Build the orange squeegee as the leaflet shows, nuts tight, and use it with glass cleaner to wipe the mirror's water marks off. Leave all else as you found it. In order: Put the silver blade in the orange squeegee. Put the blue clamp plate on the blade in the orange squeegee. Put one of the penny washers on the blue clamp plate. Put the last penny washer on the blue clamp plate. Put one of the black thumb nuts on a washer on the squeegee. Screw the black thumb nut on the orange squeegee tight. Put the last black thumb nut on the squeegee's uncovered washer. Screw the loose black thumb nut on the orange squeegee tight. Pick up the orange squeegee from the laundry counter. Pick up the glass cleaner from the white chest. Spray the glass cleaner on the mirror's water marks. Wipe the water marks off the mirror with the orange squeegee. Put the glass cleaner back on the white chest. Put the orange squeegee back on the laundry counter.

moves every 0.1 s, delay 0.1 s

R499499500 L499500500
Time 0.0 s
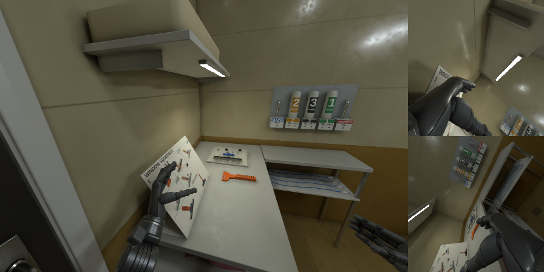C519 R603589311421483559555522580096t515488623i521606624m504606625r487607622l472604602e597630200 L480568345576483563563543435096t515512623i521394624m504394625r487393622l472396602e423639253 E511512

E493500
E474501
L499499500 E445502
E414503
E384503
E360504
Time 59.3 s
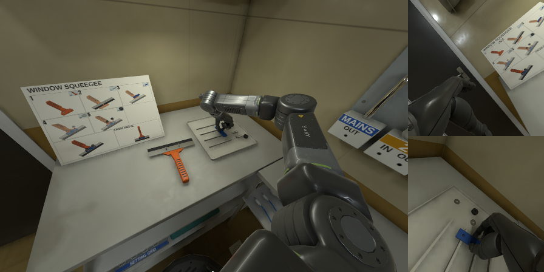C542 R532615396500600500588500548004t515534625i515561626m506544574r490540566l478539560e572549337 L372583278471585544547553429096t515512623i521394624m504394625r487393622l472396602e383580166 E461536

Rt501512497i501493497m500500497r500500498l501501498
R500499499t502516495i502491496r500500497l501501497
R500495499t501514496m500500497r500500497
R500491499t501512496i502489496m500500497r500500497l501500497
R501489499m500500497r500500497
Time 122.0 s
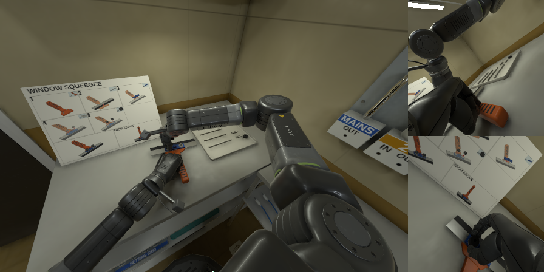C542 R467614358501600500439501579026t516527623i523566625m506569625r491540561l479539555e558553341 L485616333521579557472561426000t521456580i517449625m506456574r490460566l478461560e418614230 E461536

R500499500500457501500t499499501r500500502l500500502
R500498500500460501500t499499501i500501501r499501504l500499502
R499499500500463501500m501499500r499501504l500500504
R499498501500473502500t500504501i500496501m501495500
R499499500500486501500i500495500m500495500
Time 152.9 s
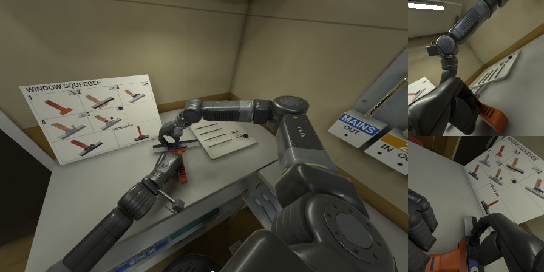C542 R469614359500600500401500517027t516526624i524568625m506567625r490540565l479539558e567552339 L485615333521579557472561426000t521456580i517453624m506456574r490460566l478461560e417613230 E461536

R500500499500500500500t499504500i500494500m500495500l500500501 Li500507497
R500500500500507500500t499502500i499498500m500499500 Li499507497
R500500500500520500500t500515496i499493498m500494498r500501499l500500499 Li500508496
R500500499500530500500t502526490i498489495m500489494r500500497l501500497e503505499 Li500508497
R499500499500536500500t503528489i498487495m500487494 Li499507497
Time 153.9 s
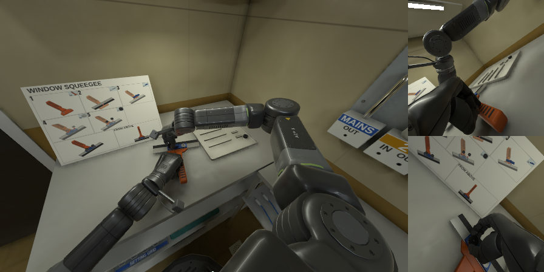C542 R469614360500600500453500588017t516531624i524563625m507563624r490540561l479539555e558555341 L485615333521579557472561426000t521456580i517451625m506456574r490460566l478461560e417614230 E461536

R499498500500553499500t503526489i497487495m499487494r500500498 Li501509496
R499498500500538499500t501511497i499495499m499495498r500500501l501500500 Li501510496
Rt500499500i501500500m501500500l500500501
R500498500500488499500i501501500m501501500 Li501509497
R500499500500463499500t500499500i500502500m501502500l500500501e532494498 Li501510496
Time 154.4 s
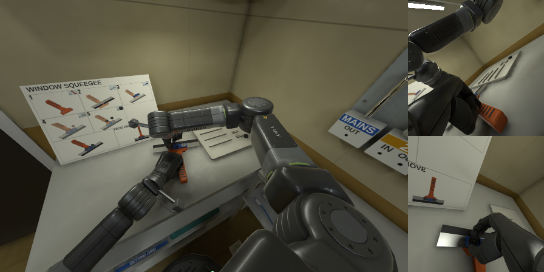C542 R470614359499600500513500599019t515529624i524563625m506563625r490540560l479539554e545556342 L485615333522579557472561426000t521456580i517452625m506456574r490460566l478461560e418614230 E461536

R500499499500449500500t500499500i500503500m500502500 Li502511496
R501499499500446500500t500497500i500504500m500504500
R501500499500448500500i500502500m500503500e537496493
R500500499500452500500t499497500i500501500r500500501l500500501e527491494 Li501509496
R499500499499455500500t499499500i500501500r500500502l500500502
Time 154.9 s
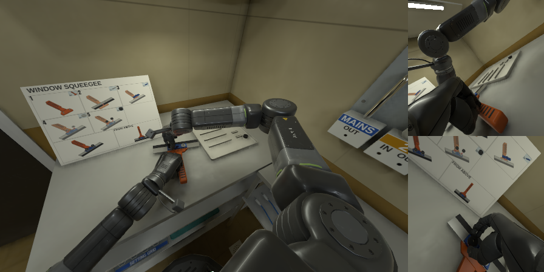C542 R470614359501600500431500573027t516525624i524567625m507568625r490540560l478539554e565553339 L485615333521579557472561426000t521456580i517453624m506456574r490460566l478461560e417614230 E461536

R499499499499460501500i499502500m499501500
R500499500499462501500r500500502l501500502 Li501510496
R500499500500468501500t500504500i499497500m499496500r500500504l501500504 Li502511495
R499498500500481501500t500505500 Li502511496
R499499500500493500500l500500502 Li501510496
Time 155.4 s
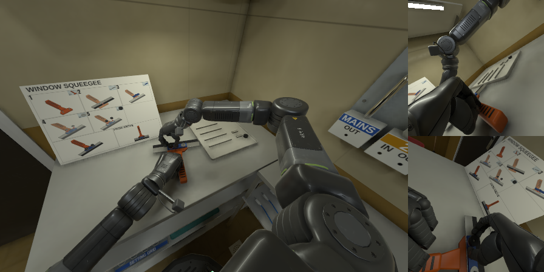C542 R469613359500600500401500516026t516526624i523567625m506567625r490540565l479539559e568553339 L485615333521579557472561426000t521456580i517452624m506456574r490460566l478461560e418614230 E461536

R500500500500500500500t499504500i500497500m500496500
R500500500500508500500t499499500i500497501
R500500499500522499500i500497501
R500500499500532499500t500513497i499496499m500495498r500500499l500500499
R500500499501537500500t502526491i499490496m500489495r500500497l501500497
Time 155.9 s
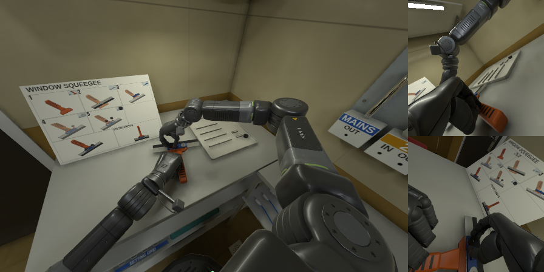C542 R470614359500600499404500527022t515527625i524564626m506564625r490540566l479539560e568553338 L485615333521579557472561426000t521456580i517453624m506456574r490460566l478461560e418614230 E461536

R500500500501542500500t504536485i498485493m499483492
R499499500500545500500t503528489i498487495m499486494r500500497 Li501509496
R499498500500549500500t504529488i497486495m499484493r500500497l501500497
R499498500501552500500t503525490i498488496m500487494e462501507
R499498500501554500500t503524491i498489496m501488495r500500497
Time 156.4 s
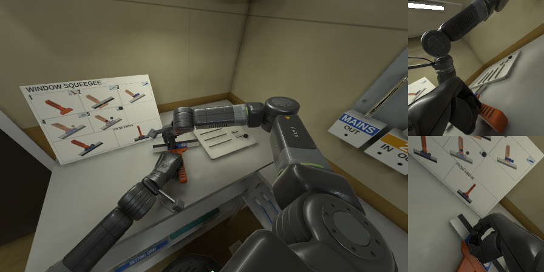C542 R470614359500600499448501585017t515531624i524563625m505563625r490540562l479539556e561554340 L485615333521579557472561426000t521456580i517452625m506456574r490460566l478461560e418613230 E461536

R499498500501550500500t502522492i499490496m501489495r500500497l500500498 Li502511496
R500498500500533500500t503524491i498489496m500488495l500500498e469501501
Rt503525490m499487494r500501498
R500498500t504523492i498490497l500501498 Li501510496
Rt504518494i498492498m500490496r499501499
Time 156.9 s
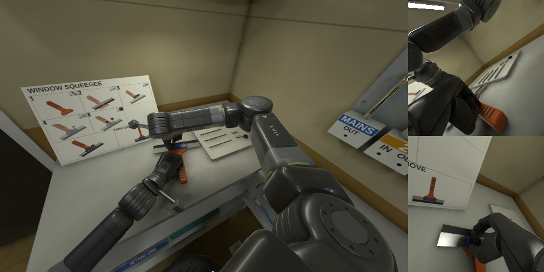C542 R469615360500600500513500599017t514531624i524563625m506564625r491540558l479539553e545555342 L485615333522579557472561426000t521456580i517453624m506456574r490460566l478461560e418614230 E461536

Rt503515495i499494498m500492496r500501499
R500499499500502500500t501505499i500498499m500497499r500499500l500500501 L498510499
R501500499500503500500t499500500i500500499m500501500l500499501 L498512499
R501500499500501500500t500499500i500501500m500501500r500499501 L498513499
R500500499500495499500t500499500i500502500m500502500 L498514499i501509496
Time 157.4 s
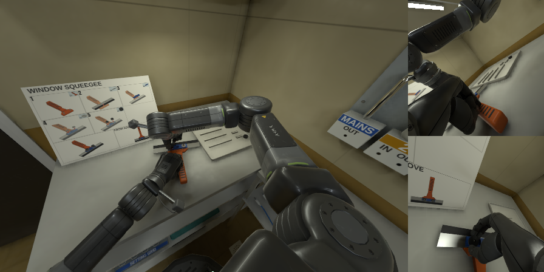C542 R469615360499600500515500599020t514529624i524563625m506564625r491540557l478540552e544555342 L485616333522579558472561426000t521456580i517453624m506456574r490460566l478461560e418614230 E461536

R500500499500478499500t500498500i500502500m500502500
R500500499500461500500t500495500i500505500m500505500r500500501l501500501 L498514500
R501500500500452500500i500505500r500500502l501500503e544496496
R501499500500450500500t501497500r500500505l501499503 Li501510496
R500499500499450501500i500501501m501500500l500500505
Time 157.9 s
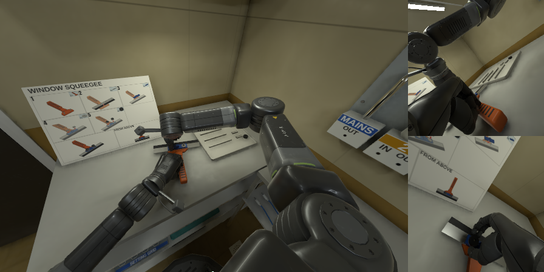C542 R470615360501600500461500592031t514524624i524570625m506570625r491539560l479539554e559554341 L485616333522578558472562427000t521456580i517451625m506456574r490460566l478461560e418614230 E461536

R499499500499452501500e530495493
R499499500500456501500r500500502 Li502512495
R499499500500460501500r500500502l500500502e510493497
R499499501500467501500t500504500i500495500m500496500r499501503
R499498502500479501500t500509500i500490500m500491500 Li502512495
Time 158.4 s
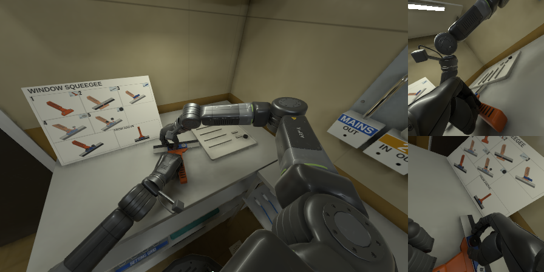C542 R470615359500600500410500543031t515524624i524570626m507570625r491539564l479539559e568552339 L485616333522578558472562427000t521456580i517451625m506456574r490460566l478461560e418614230 E461536

R499500500t500511500i500488500m500489500 Li502513495
Rt500507500i500493499m500495500
R500500499500501499500t501511497i499494498m499494497r500500499 Li502512495
R500501499500500499500t503528488i497487494m499487493r500500497l501500498
Rt506542478i496479490m499479488
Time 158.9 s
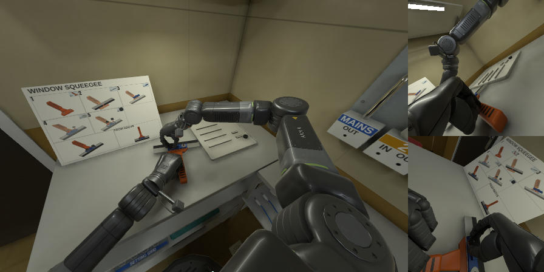C542 R470614360500600500404500526018t515530625i525562626m506564626r490540566l479539560e568552339 L485616333522578558472562427000t521456580i517452625m506456574r490460566l478461560e418614230 E461536

R499500500500500500500t506542477i496478490m499478488r500500497l501500497
R499500499500505500500t505535484i496483493m498482491r500500497
R499500498500518500500t506536482m494480490l501500497e501503500
R499500498500530500500t508540479i493482492m495478489r500500497e500511500
R499500500500537500500t510542477i495480491m497476488l500500498e495520501
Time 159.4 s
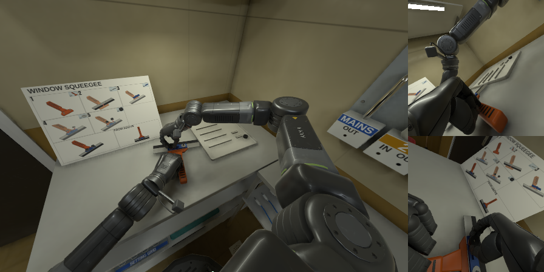C542 R470615359500600500409500541016t512531624i525560625m506564625r490540561l479539555e568554339 L485615333522578558472562427000t521456580i517452625m506456574r490460566l478461560e418614230 E461536

R500499501500544500500i496479491r500501497l500500498
R500499500500551500500t513542477m493475487l500501498
R500499500500555500500r500501498l500501498
R500499500500552499500
R500499500501534499500t513534483i494484493m497478489r500501498l500501498 Li502512495
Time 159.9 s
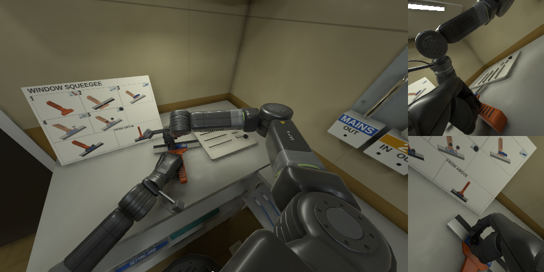C542 R470615360499600500470500595015t512532623i526560625m508565625r490541558l479540552e555560342 L485615333522578558472562427000t521456580i517452625m506456574r490460566l478461560e418614230 E461536

R500499500501514499500t512533484m498479490
Rt512537481i495481492m497477488r500501499l500501499
Rt506540478i496479491m496475487r500502499
Rt503531486i497484494m498481491r500501500
R501499499499498500500t499510497i499494498m501493498
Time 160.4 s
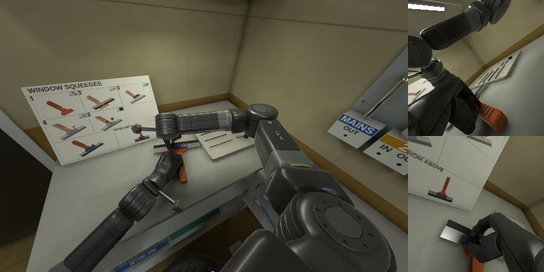C542 R469615360500600501491499600013t521534623i524560625m505564625r490542556l478541551e551561342 L485615333522578558472562427000t521456580i517452625m506456574r490460566l478461560e418614230 E461536

R502499499t499498500i501500499m502501500r500499500
R502499500499501500500t499498500i500501500m502502500r500499500
R501499500500504500500t499498500i499501500m501502500
R501499500500502500500t499498500i499501500m501502500
R501500500500495500500t498494500i499505500m501505500r500499502l500499501 Li502513495
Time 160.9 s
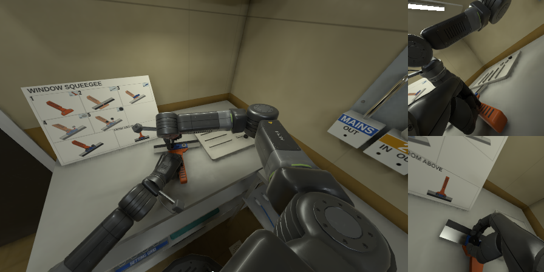C542 R470614360499600500493500600020t521530624i524564626m508567626r490542556l478541551e551561342 L485615333522578558472562427000t521456580i517452625m506456574r490460566l478461560e418614230 E461536

R501500500500480499500t496493500i499507499m500506499
R500500500500464499500t496495501i499507500m499502500r500499506l501498505e530493497
R500499500499456500500i500503500m498499500r500499504l501499504 Li501511495
R500499499499454501500t498500500
R499499499500453501500i501499500r500500502l500500502
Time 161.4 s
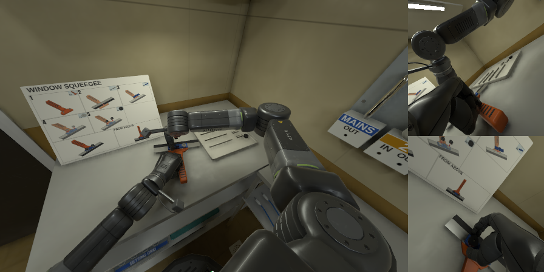C542 R470614360501600500445501584033t516523624i523571625m507570625r491540561l479539555e564559340 L485615333522579558472562426000t521456580i520453624m506456574r490460566l478461560e418614230 E461536

R499499500500456501500t499504500i500498500m500497500r499500505l500500504e518492495 Li500512495
R499498500500471501500t499509500i500492500m500492500 Li499510496
R499498501500488501500t499511500i500488500m500488500
R499500499t500503500i500496500m500498500
R499500500500501500500t502516495i499495498m499493496r500500498l501500499 Li501510496
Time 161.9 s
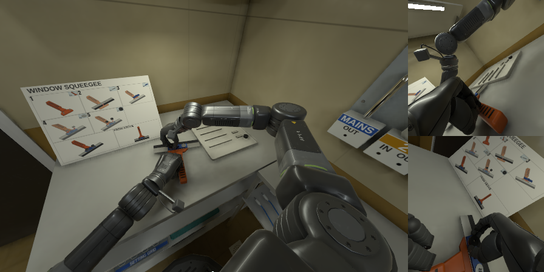C542 R470614360500600500411500546020t515529625i524563626m507564627r490540566l478539559e569557338 L485615333522579558472562426000t521456580i517453624m506456574r490460566l478461560e418614230 E461536

Rt504533485i497488494m499485491r500500497l501500497
R500500500500499500500t506543476i497481491m499479488 Li501510496
R499499500500500500500t505541478m499479489r500500497l501500497
R499499501500504500500t504541478i497480492m499477489r500500497
R499499501500519500500t503537481i497482493m499478490l501500498 Li501510496
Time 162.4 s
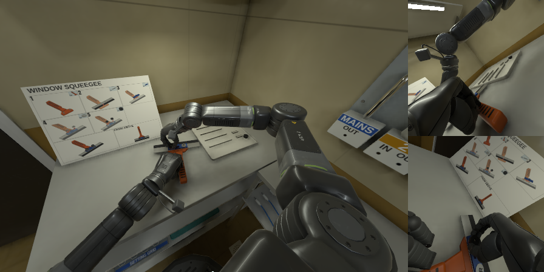C542 R470615360500600500412500547016t516533624i524562624m505564625r490540563l479539556e569557338 L485615333522579558472562427000t521456580i517452624m506456574r490460566l478461560e418614230 E461536

R499499501500534500500t504540478i497480493m501477489r500500497l500500498
R498499501500543500500i497480492l500500498e480501506
R499499501500545500500t508540478m500476488r500501497l500500498 Li501510496
R499499500500544500500l500501498
R500499501500541499500t513541478m496475487r500501498
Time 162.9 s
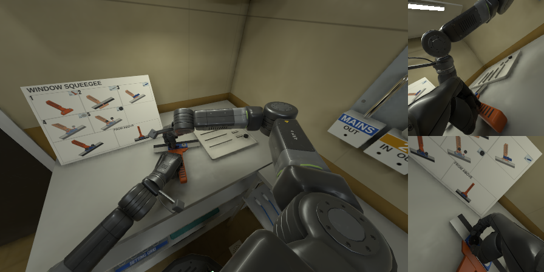C542 R470614360499600500456500590015t508533623i525561624m509565626r490540559l479540553e559558341 L485615333522579558472562427000t521456580i517452625m506456574r490460566l478461560e418614230 E461536

R500499501500527499500t517540478i496484493m496474486r500501498l500501499
R500498500500511499500
Rt519540478i496483493m502477488r500501499l500501499 Li501510496
R500498500500501500500
Rt520540477i496482492m500476487r500502499
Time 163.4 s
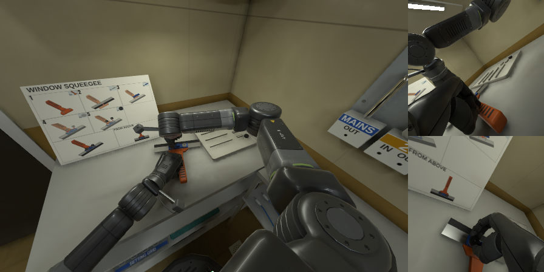C542 R470614360500600500486500599014t506534622i525560624m505564625r490541557l478541551e553559342 L485615333522579558472562427000t521456580i517452625m506456574r490460566l478461560e418614230 E461536

Li501509496
hold
Li501510496
Rt518540476i495479491 Li502511495
R499499500500499500500t511522492i497489497m500487495e499496500 Li501510496
R499499500500498500500t499500500i499500500m500499500 Li502511495
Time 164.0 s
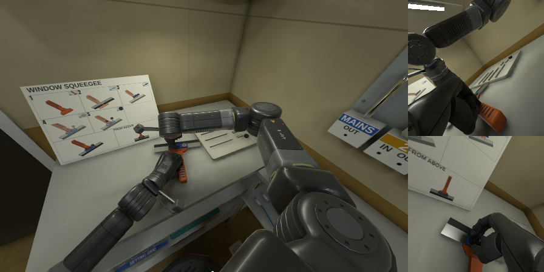C542 R470614360500600500486500599014t509534623i526561625m505564625r490543556l478541551e553559342 L485615333522579558472562427000t521456580i517451625m506456574r490460566l478461560e418614230 E461536

R499499500500500500500t500499500i499501500m500501500 Li502512495
R500499501500503500500t500499500i500502500m500501500
R501499500500504500500t501499499i500502499m500502499 Li503514494
R500500500500501499500t501498500i500502500m500502500
R500500500499489499500t504492500i499507500m501506500r500498504l500499503 Li502512495
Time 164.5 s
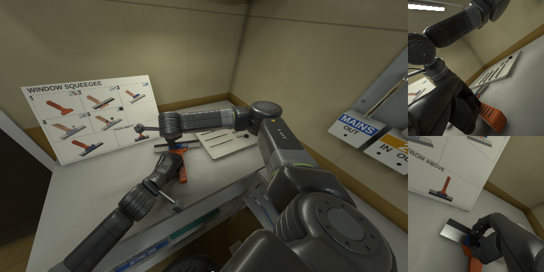C542 R471614360499600500488499599020t508530623i526565625m505566625r490543556l478541551e553559342 L485615333522578558472562427000t521456580i517451625m506456574r490460566l478461560e418614230 E461536

R500500500499473500500t505493501i498507500m501504500r500499504
R500500500500462500500t505495501i498504500m501502500r500498507l501498506 Li502513495
R500500500500457500500t503499501i499500501e531494494
R500500500500456500500r500499505l500500503
R500499500500457501500i500499500r500500502l500500502
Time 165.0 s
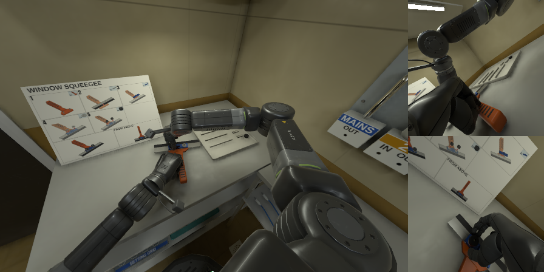C542 R471614360501600500443501582032t514523624i524571625m506570625r490541563l479539556e563558340 L485615333522578558472562427000t521456580i517451625m506456574r490460566l478461560e418614230 E461536

R499499500500465501500t501506500i500496500m501494500r500500502l500500502
R499499500500481501500t501511500i500490500m501489500
Rt501512500i500488500m500489500
R499500500500500500500t501509497i499495498m499496497
Rt503525489i498491495m499488492r500500497l501500498
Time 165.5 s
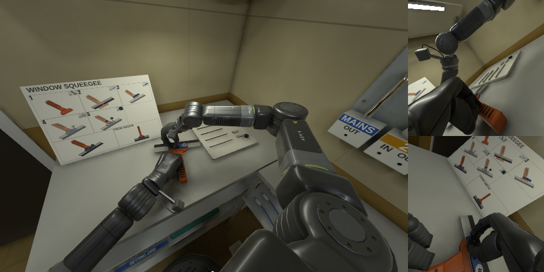C542 R470614360499600500412499547019t515529625i524563626m507564627r490540565l478539559e570556338 L485615333522579558472562427000t521456580i517452625m506456574r490460566l478461560e418614230 E461536

Rt505540479i496483492m499481489
Rt504533484i497486494m499484492l501501497
Rt503528488i498488496m500486494r500500497
R499499500500510500500t504529487i498486495m500485493l500500498
R499499501500527500500t504533484i498484494m500483492r500500497l500500498
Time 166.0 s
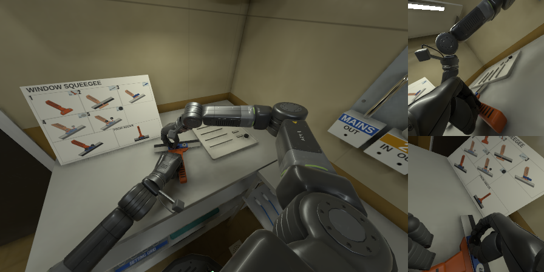C542 R471614360500600500413500549017t515532623i523563625m506564625r490540562l479540556e569557338 L485615333522579558472562427000t521456580i517452625m506456574r490460566l478461560e418614230 E461536

R499499500500539500500t503527488i498488496m499486494r500500497l500500498e482499505
R499499501500544500500t506531486i498486495m499483493l500501498
R500499502500545500500t510535483i497485494m499480490r499501497l500501498
R500498501500545500500t514538479i497484493m499477488l500501498
R500498500500535499500t515538479l500501498
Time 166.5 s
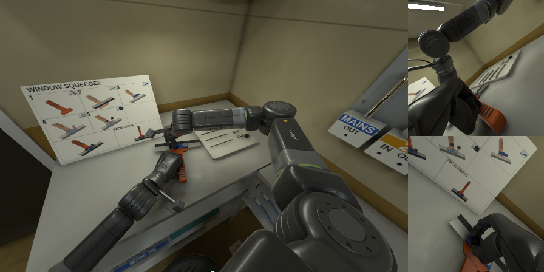C542 R471614360499600500464500593015t506533622i524560624m505566625r490541558l479541553e557558341 L485615333522579558472562427000t521456580i517452625m506456574r490460566l478461560e418614230 E461536

R499498500500519499500t518538480r500501499
Ri496484493m505480490
hold
Rt518537480i496483493r500502499
hold
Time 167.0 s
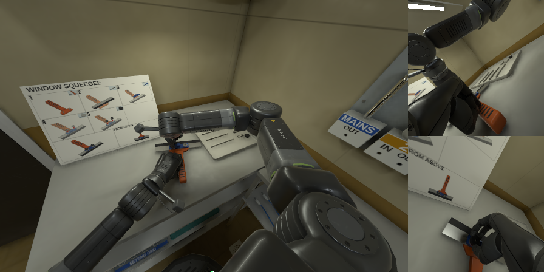C542 R471614360500600500487500599013t507534622i526561624m504564624r490542556l478542551e553559342 L485615333522579558472562426000t521456580i517452625m506456574r490460566l478461560e418614230 E461536

R499498499t514529488i496487495m501484493r500501500
R499498500500499500500t505511497i498496498m500494498r500499500
R500498500500498500500t499499500i499500500m499500500
R501498501500501500500t499499500i499501500m500501500r500499500
R501499501500504500500t500499500i499502500m500502500
Rt500499500i499502500m500502500
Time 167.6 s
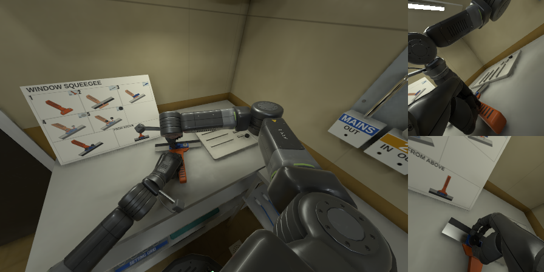C542 R471614360500600500486500599018t506531623i526563624m504565625r490542556l478542551e554559342 L485615333522579558472562427000t521456580i517452625m506456574r490460566l478461560e418614230 E461536

R500500500500497499500t502494500i500505500m500506500r500499502l500499501
R500500500500482499500t506492500i499507500m501504500r500497503e516495498
R500500500500467500500t507493501m502502500r500499506l501498505 Li502511495
R501500499499459500500t506497501i499502501l501499504
R500500499499457500500t503500501i499500501r500500503l501498504
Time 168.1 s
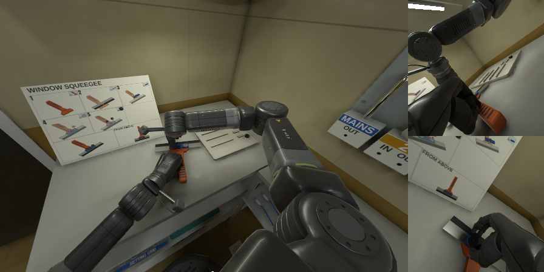C542 R471614361500600500466500594031t511524623i525570624m505570625r490540559l478540553e559558341 L485615333522579558472562427000t521456580i517452625m506456574r490460566l478461560e418614230 E461536

R499500499500457501500r500500502l500499504e524494494 Li502512494
R499500500500460501500t501502500i499498500m501498500r500500504l500500504
R499499501500473501500t501507500i500493500m501493500
R499499501500488501500t501511500i500488500m500489500
Rt500510500m500490500 Li503514494
